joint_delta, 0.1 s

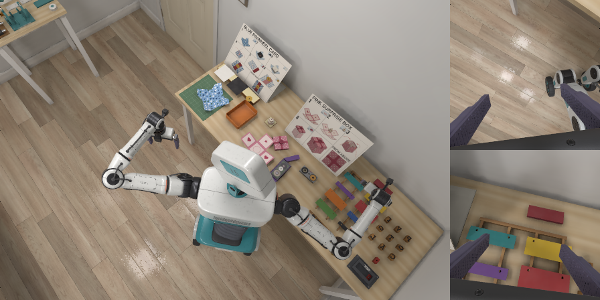R joints 120 123 -97 98 -109 79 7, 268 -735 127, 41 -30 -86, -56 -83 2, 128. L joints 32 116 -12 124 121 -96 26, 272 409 234, 0 0 -100, 0 -100 0, 128. Torso joints 310. Base. Camera -271 52 1634, 38 3 -93, 18 -98 4

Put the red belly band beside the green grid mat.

R514435457373508442483500 L499500502499501499500500 T499
